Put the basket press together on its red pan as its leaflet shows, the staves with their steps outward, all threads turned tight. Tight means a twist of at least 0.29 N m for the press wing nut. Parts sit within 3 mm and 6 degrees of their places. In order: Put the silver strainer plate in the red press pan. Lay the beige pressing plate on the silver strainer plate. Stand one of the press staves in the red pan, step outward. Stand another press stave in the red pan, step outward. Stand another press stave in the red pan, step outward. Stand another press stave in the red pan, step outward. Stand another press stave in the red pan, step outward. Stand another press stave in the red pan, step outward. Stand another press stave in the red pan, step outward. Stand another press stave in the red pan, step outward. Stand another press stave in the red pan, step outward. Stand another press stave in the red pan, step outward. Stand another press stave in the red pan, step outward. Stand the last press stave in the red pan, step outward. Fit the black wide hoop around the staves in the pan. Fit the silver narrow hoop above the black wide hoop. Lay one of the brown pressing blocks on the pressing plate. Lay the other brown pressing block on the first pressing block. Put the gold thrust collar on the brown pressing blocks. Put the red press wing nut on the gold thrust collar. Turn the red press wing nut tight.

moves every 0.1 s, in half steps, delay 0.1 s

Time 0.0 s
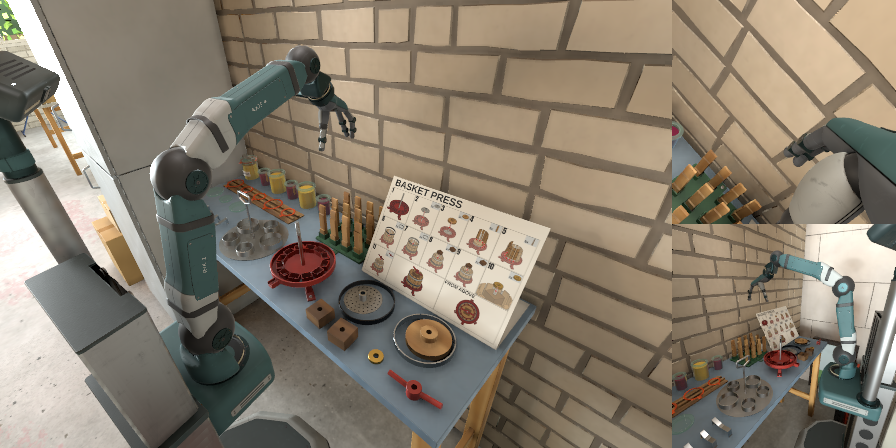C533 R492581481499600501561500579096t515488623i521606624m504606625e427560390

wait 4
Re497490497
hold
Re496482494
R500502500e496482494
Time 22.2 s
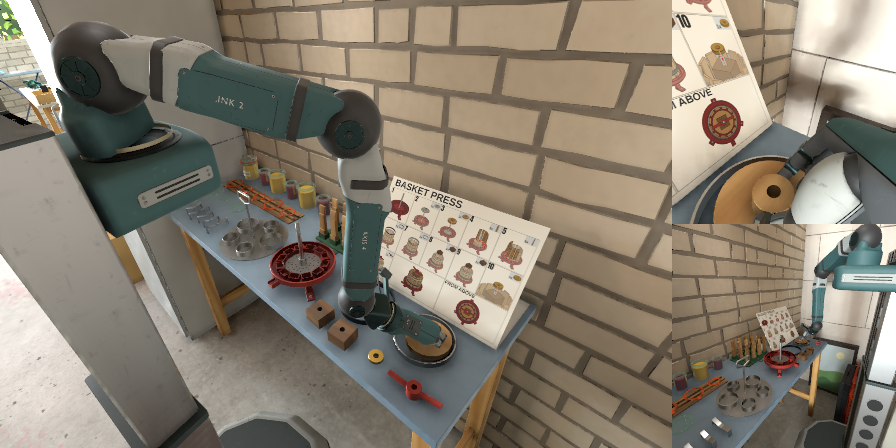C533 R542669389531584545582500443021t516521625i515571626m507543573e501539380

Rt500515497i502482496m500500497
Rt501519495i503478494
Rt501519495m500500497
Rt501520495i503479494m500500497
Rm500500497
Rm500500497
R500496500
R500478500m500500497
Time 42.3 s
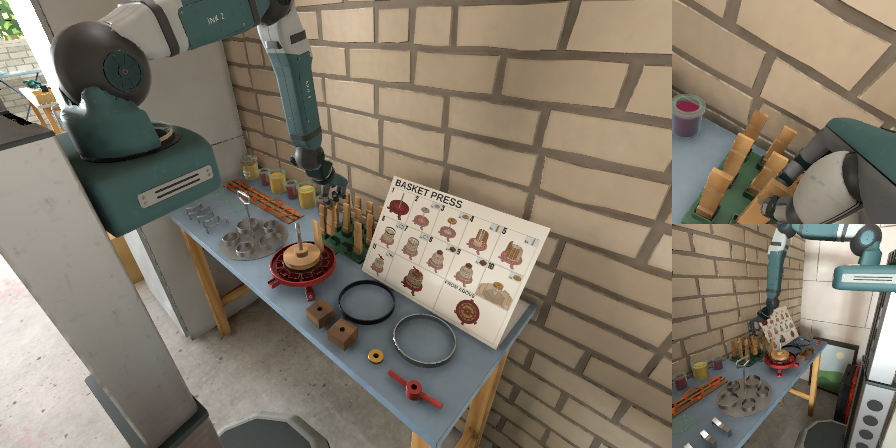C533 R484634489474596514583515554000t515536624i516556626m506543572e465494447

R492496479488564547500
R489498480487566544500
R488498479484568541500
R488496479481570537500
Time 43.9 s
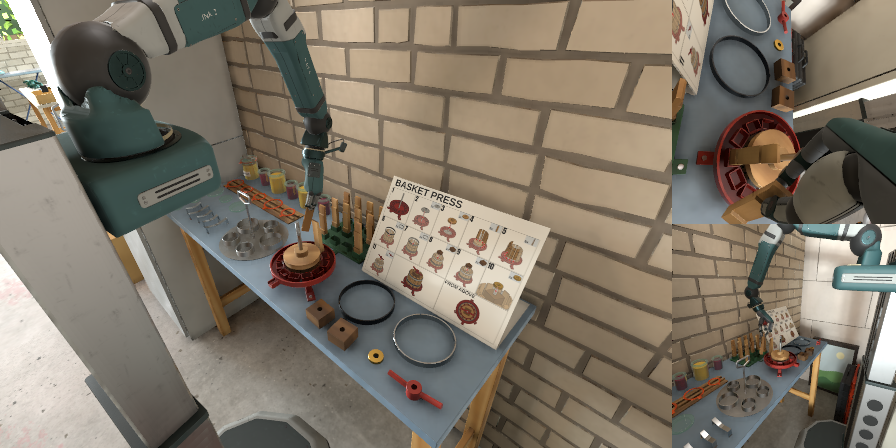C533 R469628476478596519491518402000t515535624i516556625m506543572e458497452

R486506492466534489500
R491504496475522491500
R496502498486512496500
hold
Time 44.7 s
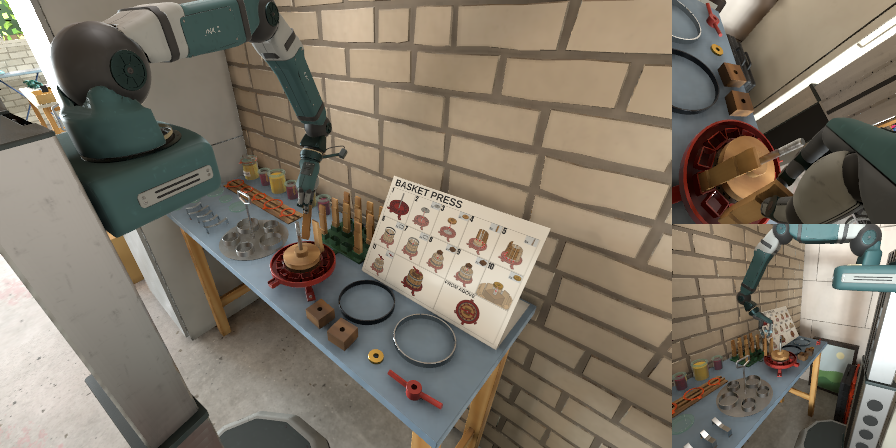C533 R467629474482598504478500402000t515535624i516556625m506543572e457505454

R504500500504480520500
R504500500503482517500
R503500499503488512500
hold
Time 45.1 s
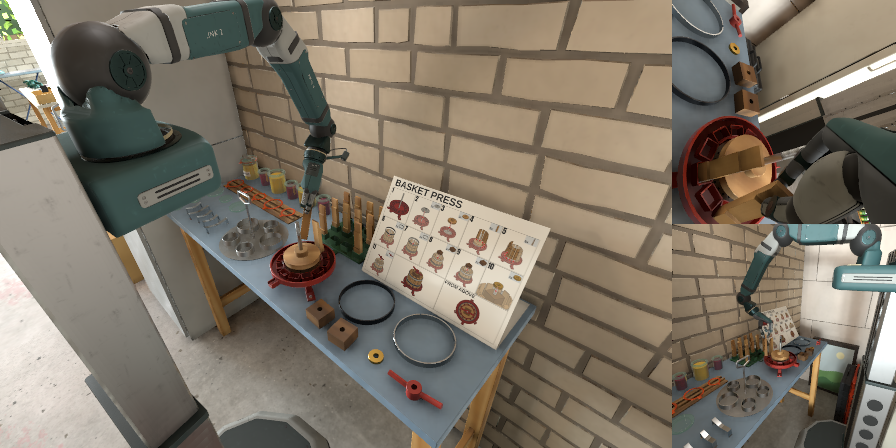C533 R468629474470595503490500400000t515535624i516556625m506543572e458507454

hold
R498500499500500500500
hold
R500500500t500504499i500497500
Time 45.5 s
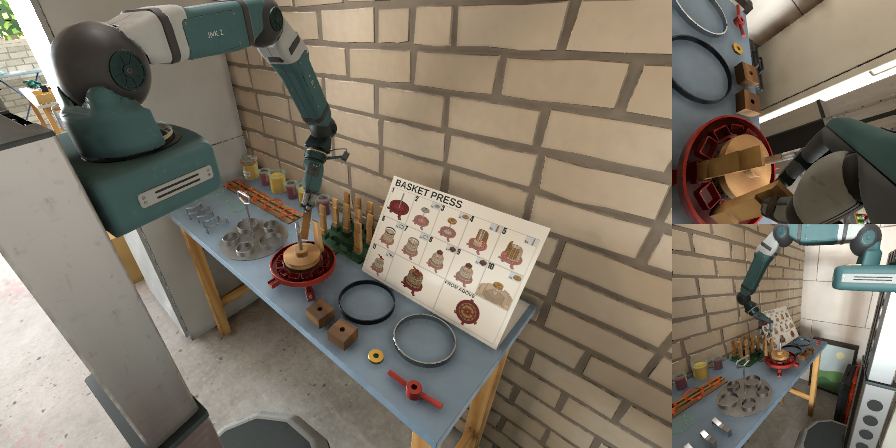C533 R468629474470595503491500400000t515535624i516556625m506543572e458507454

R502502496501506494500t501508497i501493498m500501498
R501502492501514487500m500500497
R502504486499520482500t500508497i501492497m500500497
R499506482501524478500t500508498m500500497
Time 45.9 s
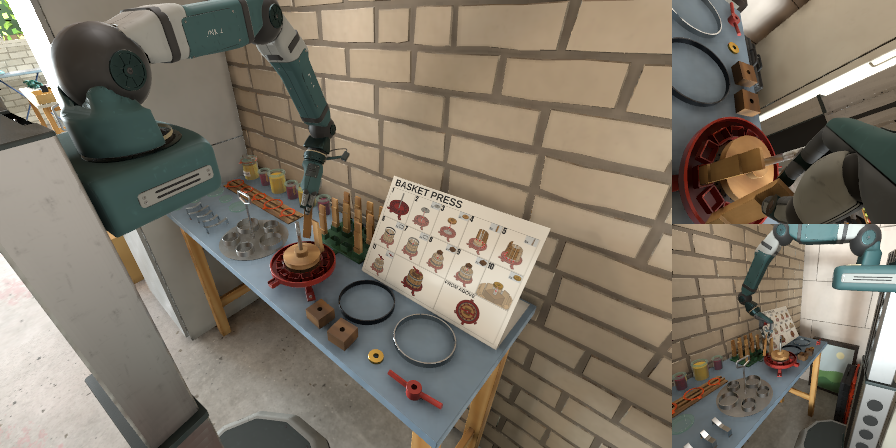C533 R468630472477597505483501402000t515537624i516555625m506543569e458505454

R496510480502520481500m500500497
R490510478501514487500t501508498m500500497
R492508483501508494500m500500497
R495506491499504497500
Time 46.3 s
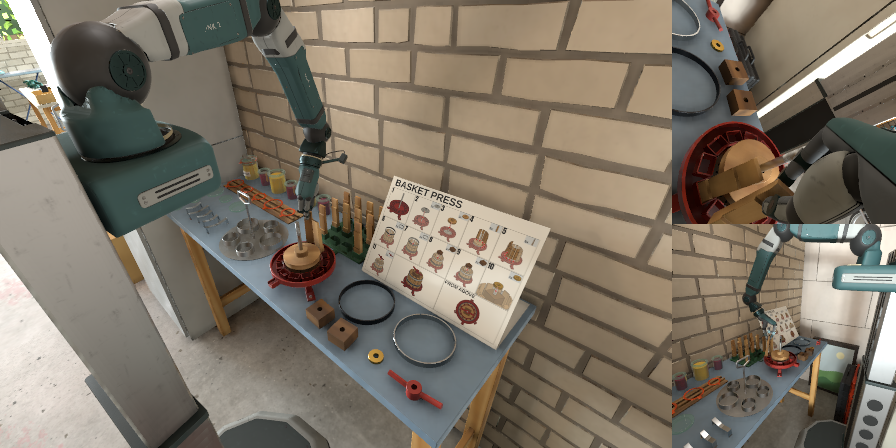C533 R467632469488599508472505404000t515537624i516555625m506544566e458501453

Rm500501498
R498502499500500500500
hold
hold
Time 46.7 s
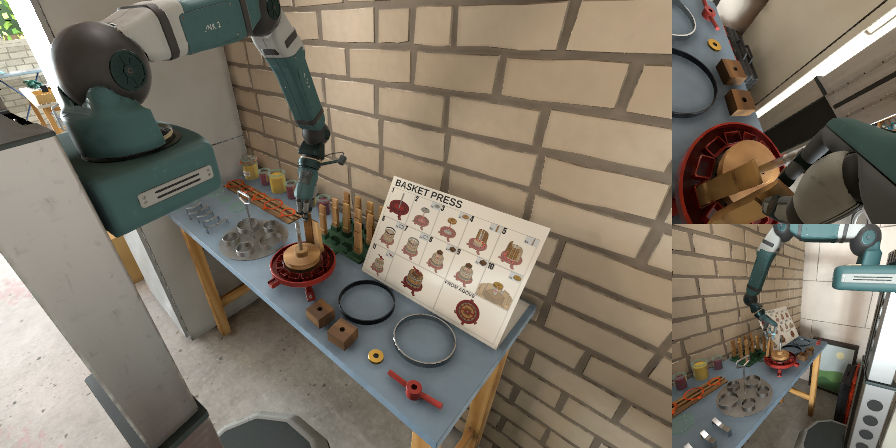C533 R467632468488599508472504404000t515537624i516555625m506545564e457502453

R500498500496502500500
R502498501493504501500
R502500501490504502500
R501502503490504502500
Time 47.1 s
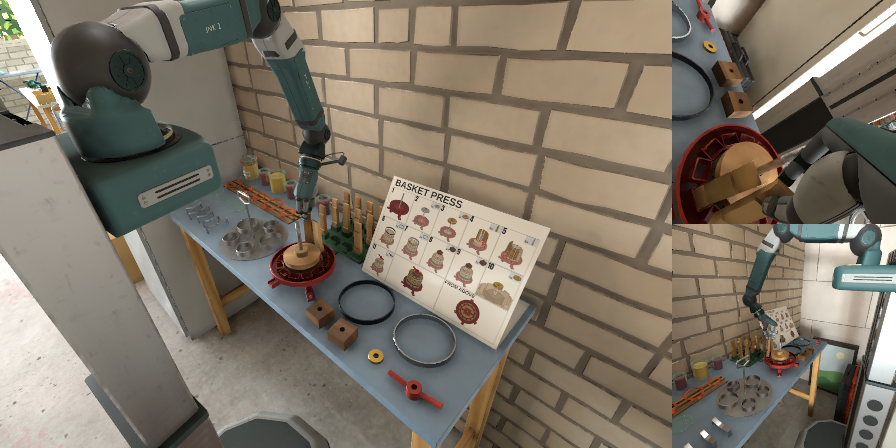C533 R467632468488599504470500405000t515537624i516555625m506545564e458504454

R499502502491502500500
R499502502493502501500
hold
hold
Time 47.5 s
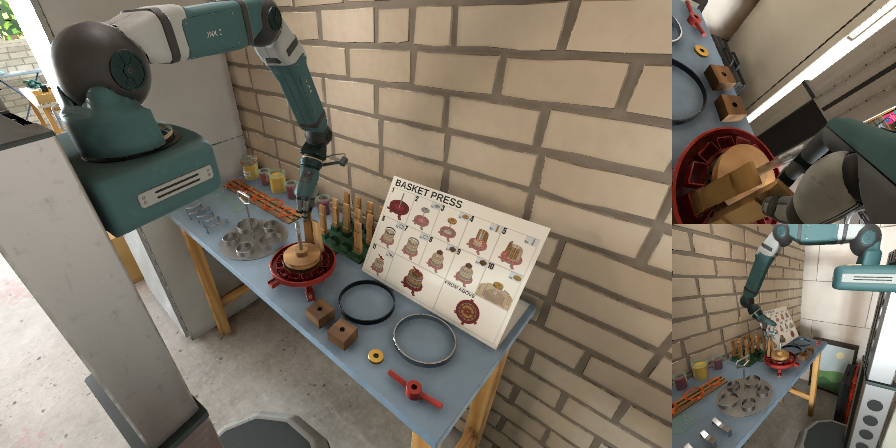C533 R467632468487599499468495405000t515537624i516555625m506545564e457507454

hold
R503500499
R503502499
R500506500
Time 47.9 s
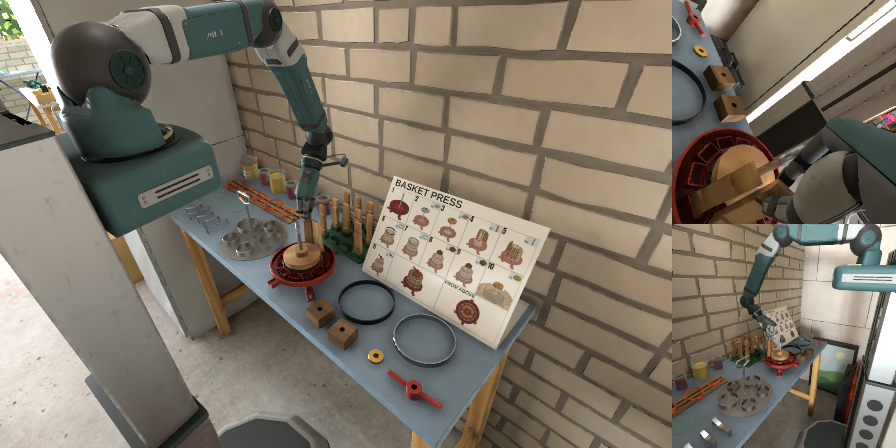C533 R467633468487599499468495405000t515537624i516555625m506545564e458507454

R500508500
R500510500
R500512500
hold
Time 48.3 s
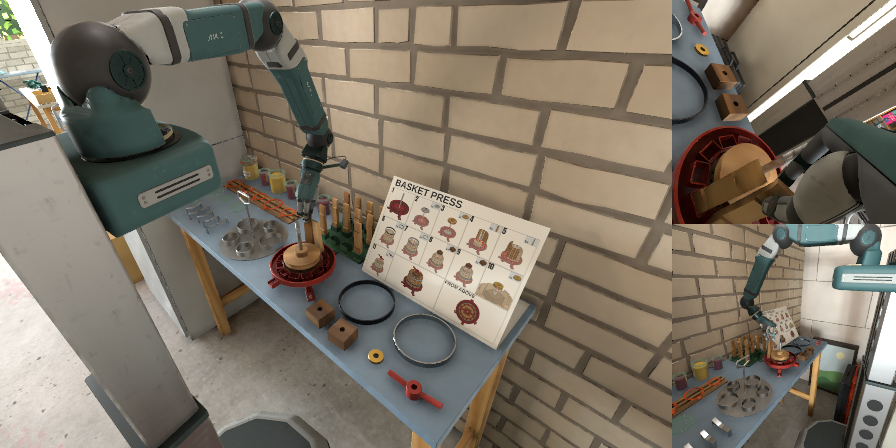C533 R467635468487599499468495405000t515537624i516555625m506545564e458509454

hold
hold
hold
R498504499
R495508502
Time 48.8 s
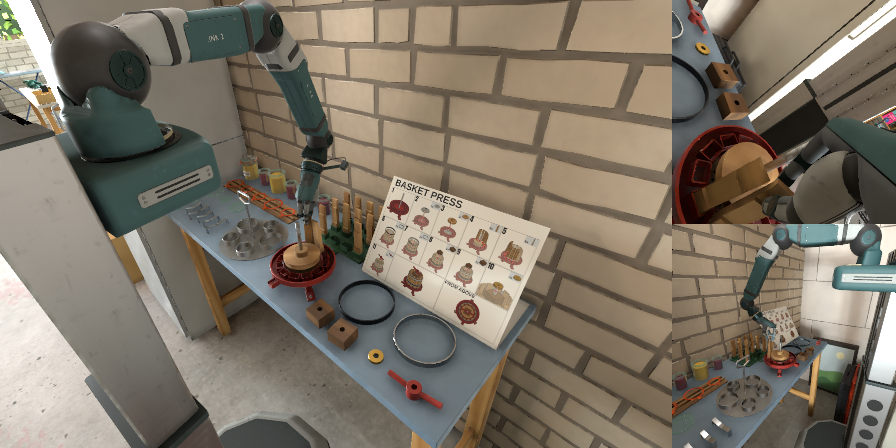C533 R467635468487599499468495405000t515537624i516555625m506545564e458510454

R494510504500498500500
R494510504t502506498i501495498m500500499
R497508501t500502500i500498500
R498506499t500499500i500501500m500500501
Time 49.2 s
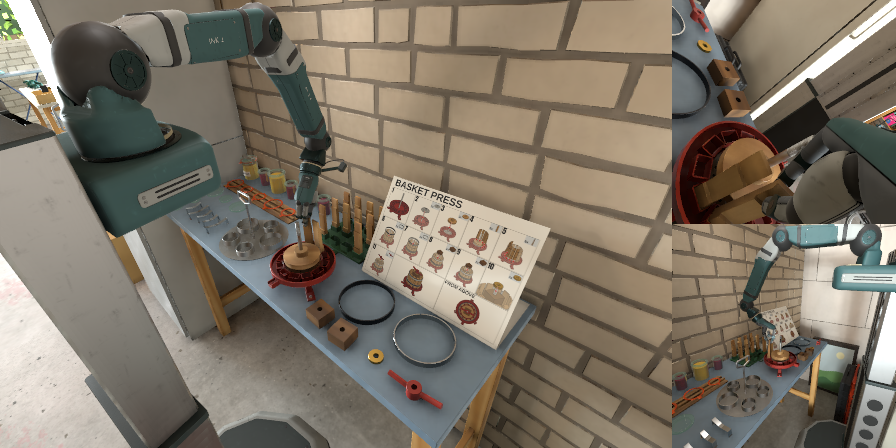C533 R466637469487599499469495405000t515537624i516556626m506545563e457512455

R500504500t500497500i500503500m500500501
Rt500495500i500505500
Rt500492500i499509500m500500502
Rt500495500i499507500m500497505
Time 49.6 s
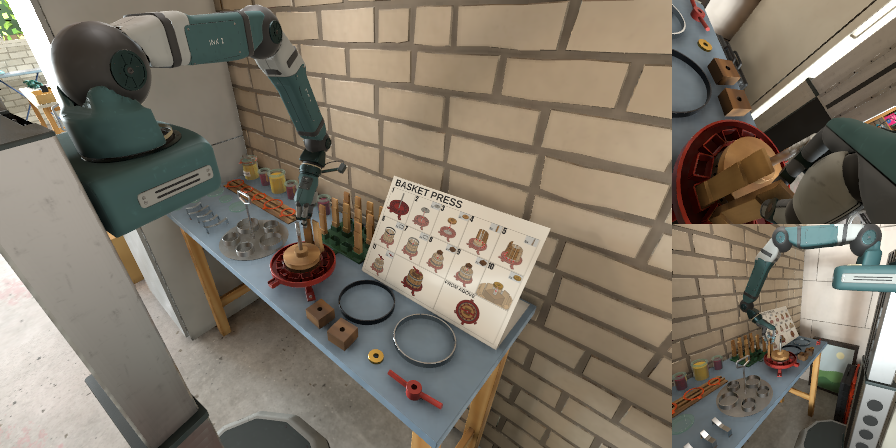C533 R466638469487599499469495405007t515531624i516561626m506545565e457512455

Ri499504500m500499504
R500494500
R500474500m500500502
R502452501504498502500m500500502
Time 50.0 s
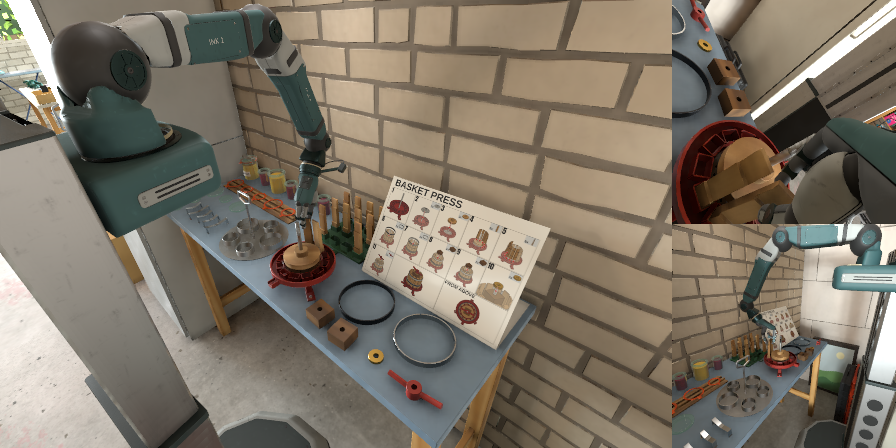C533 R466636469487599499469495405010t515529624i515565626m507543569e457510455

R504442506513488506500m500500502
R506446511526476512500m500500502
R511468518539460515500m500500502
R513490524545450516500m500500502
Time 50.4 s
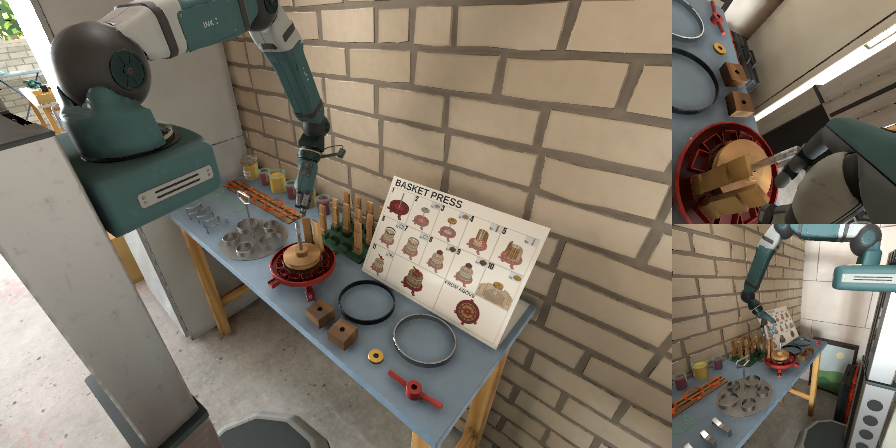C533 R467626472480597513485510402010t515529624i515565626m507543571e457496453

R514504526547444512500m500500502
R514510528547442508500m500500502
R514512528547438504500
R514512528544436500500
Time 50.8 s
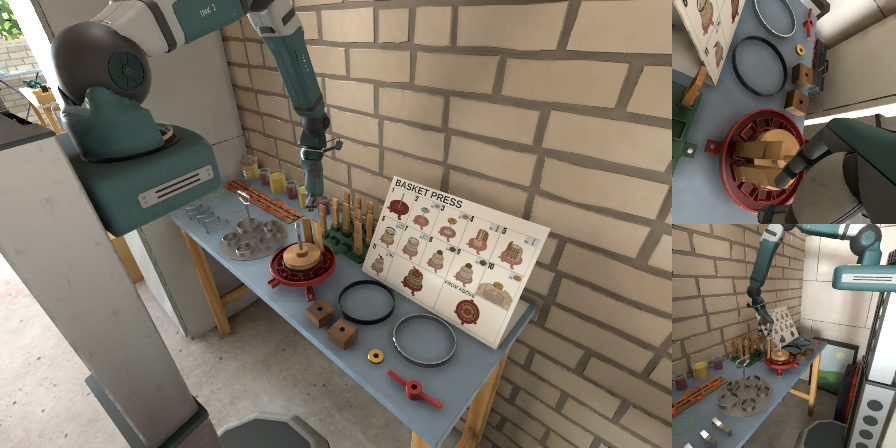C533 R469627478463587532523542412010t515529624i515565626m507543573e459490450

R512512527541436497500
R511512529539436491500
R511512529536434488500
R511512529533434484500
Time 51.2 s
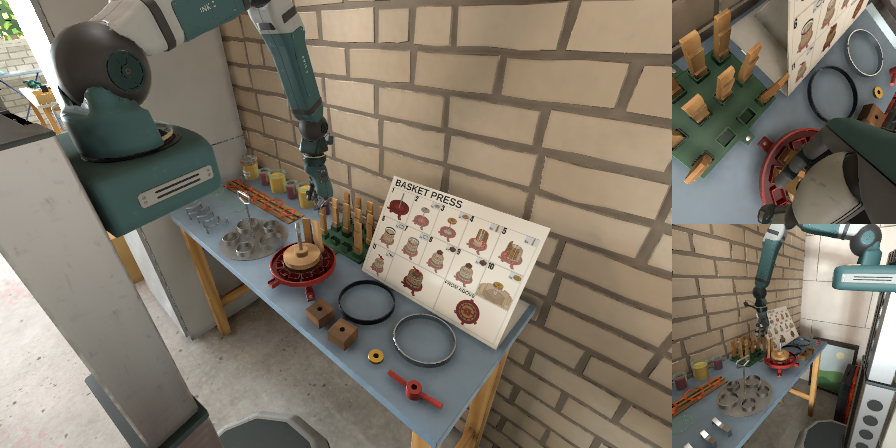C533 R471630484452580535560559446010t515529624i515565626m507543574e460489449

R511512529531434479500
R508512530529434476500
R508510530528434473500
R507508529525434469500
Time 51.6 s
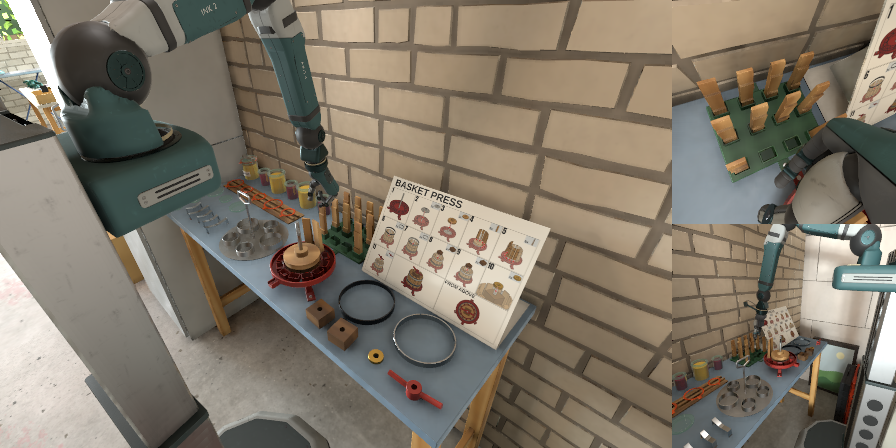C533 R473632490450582527584554493010t515529624i515565626m507543574e460491449

R505506528522436466500
R504504530521436463500
R504502530518438460500
R502504529517440457500
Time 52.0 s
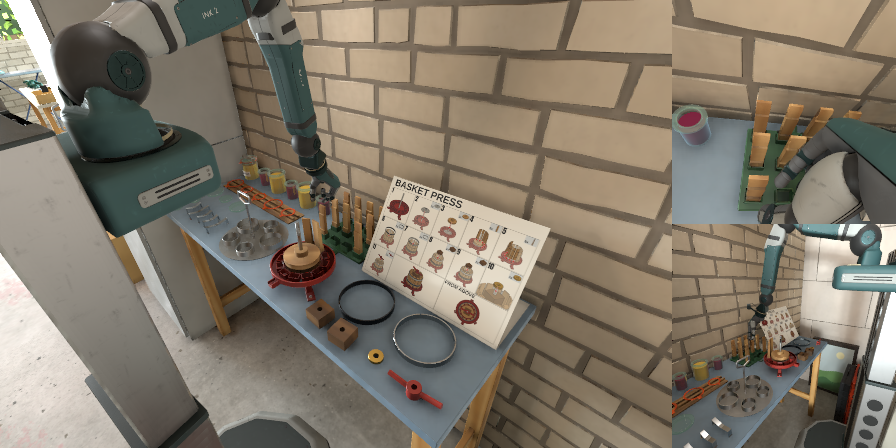C533 R475633496462590519587529540010t515529624i515565626m507543574e459494451

R499514526515444456500
R498526523514452460500t500505500i500494500
R500540515508470473500
R500550509505484485500i501494500
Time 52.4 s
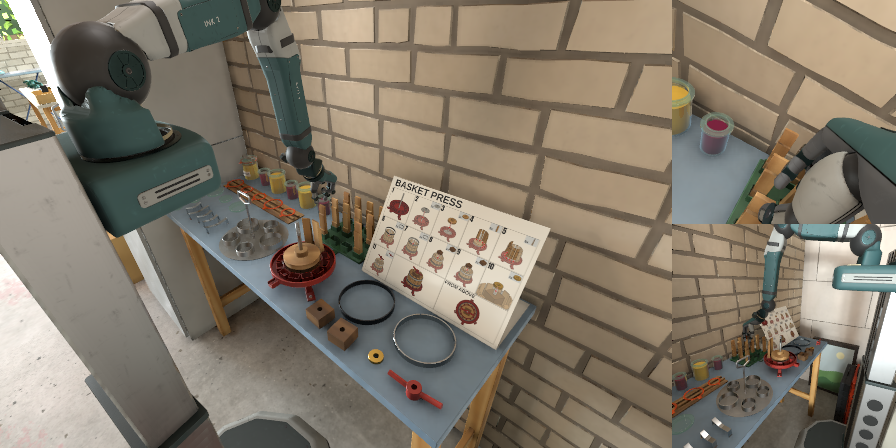C533 R476638501481597517573502568005t515532624i515561626m507543574e459501453

R499550502t500504500i501495500
R498540499t500504500
R500522500t500504500
Rt500501500i500496499
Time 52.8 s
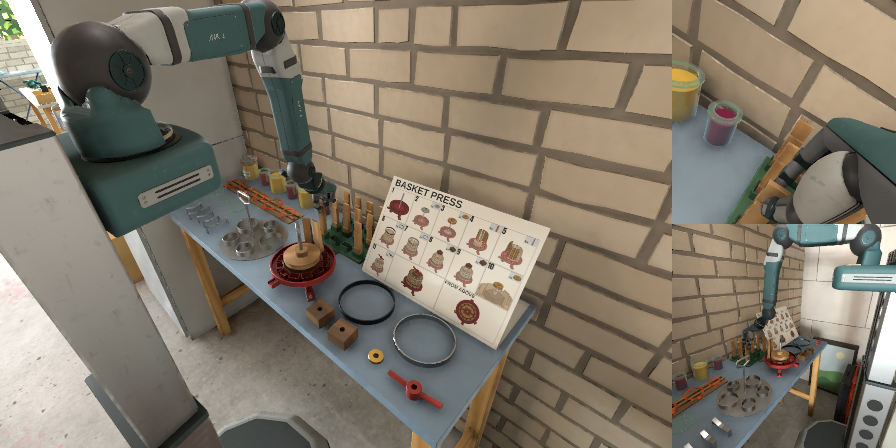C533 R476646501483597517571500570000t515536624i516557626m507543574e459510454

R501502498i500495499m500501499
Rt500501499m500501498
Ri500497499
Ri500498499
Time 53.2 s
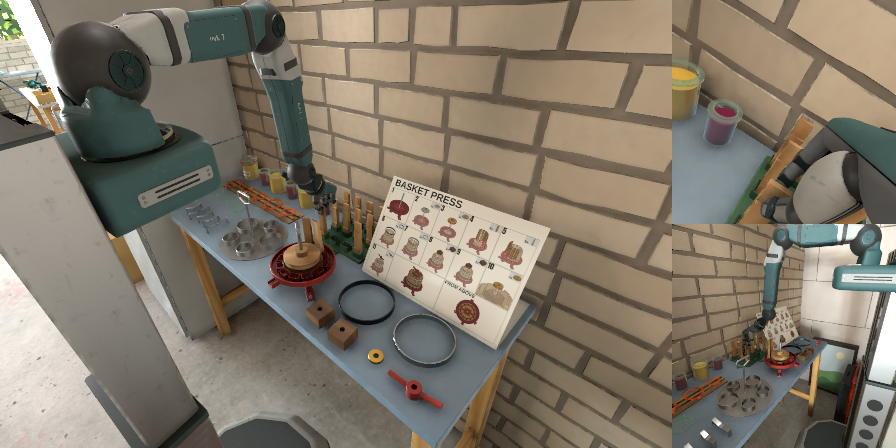C533 R476646501483597517571500570000t515535624i516555626m507544572e459510454

R500486500
R500464500
R499444497497506507500
R495438491490514517500
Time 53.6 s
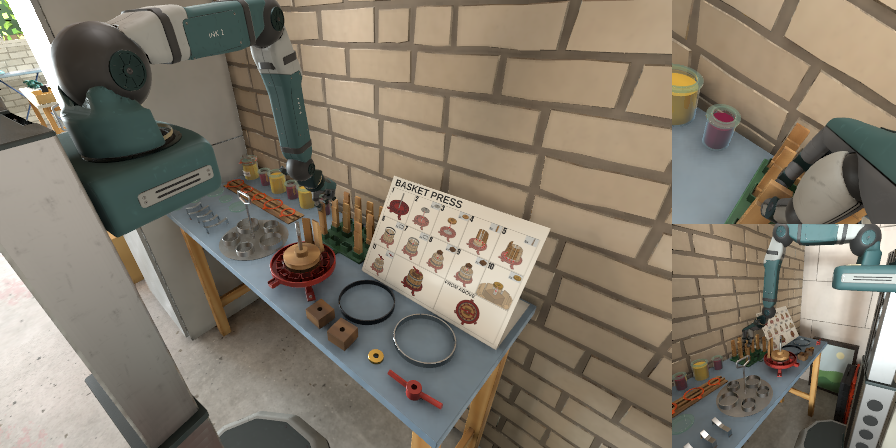C533 R476640501482597517572501569000t515535624i516555626m507544572e459503453

R491450485482528531500
R489472480475540541500
R487490475469550545500
R486496472465554543500
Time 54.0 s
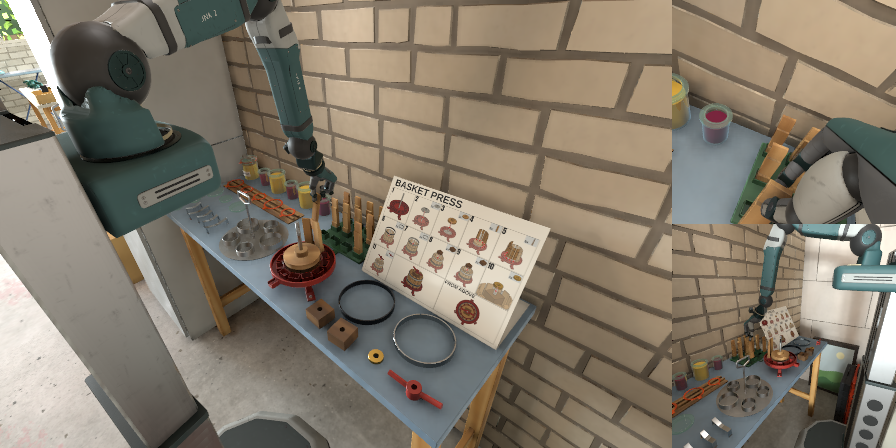C533 R473633496461592510583531546000t515535624i516555626m507544572e458493451

R485498471462556540500
R485496471460556535500
R483492470456556530500
R483488470453556527500
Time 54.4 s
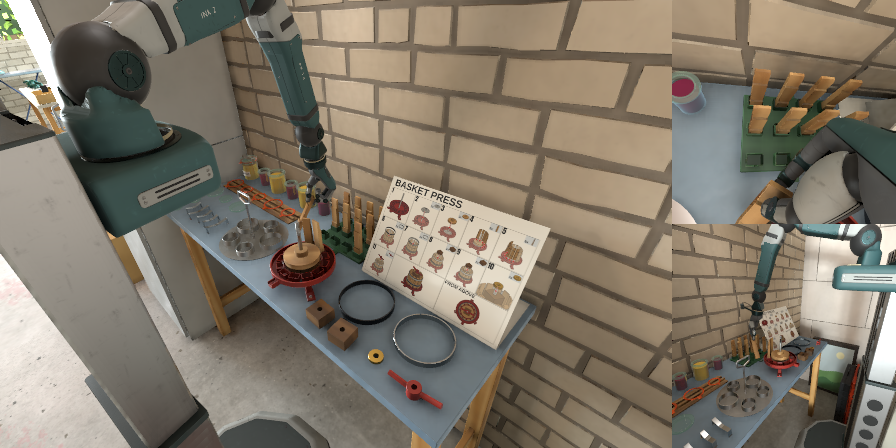C533 R469632490442581506581558499000t515535624i516555626m507544572e458493451

R480486471451556522500
R478486470449556516500
R477488472447554511500
R477490472442552507500
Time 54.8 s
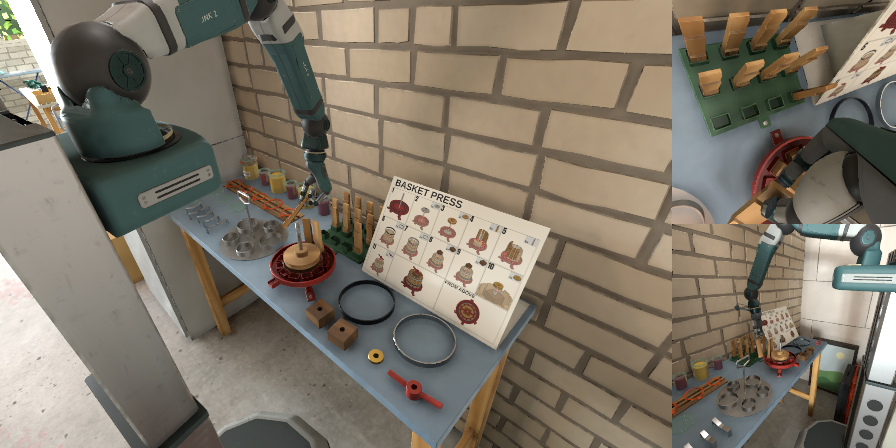C533 R464629484434575504563558449000t515535624i516555626m507544572e457496452

R476496471440548501500
R477500472438546496500
R479502473440540493500
R481504474441534491500
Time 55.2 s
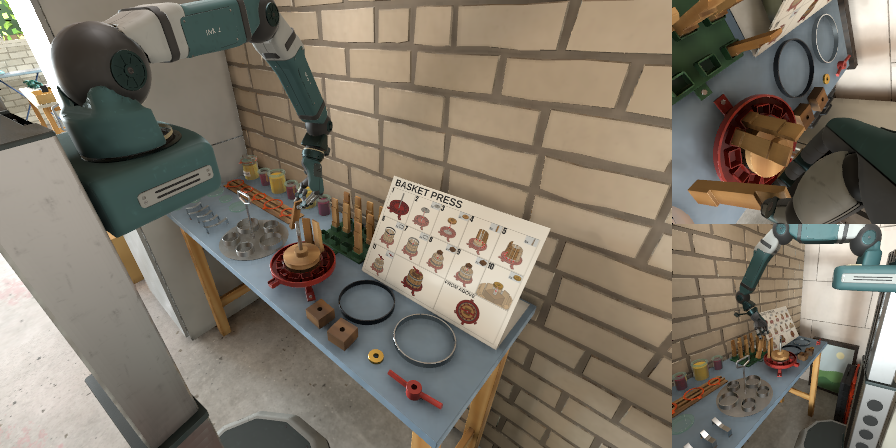C533 R460628478435576494541528413000t515535624i516555626m507544572e456508455

R483506479451526491500
R490508484465518491500
R493504490480510495500
R498502495492504499500
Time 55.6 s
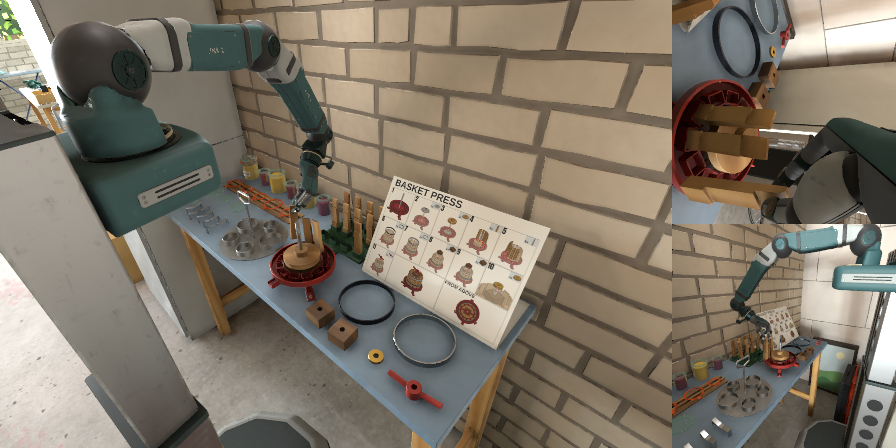C533 R457629475438576482528501404000t515535624i516555626m507544572e454520456

hold
hold
hold
R502502495501502498500t501507499i501495499m500500499
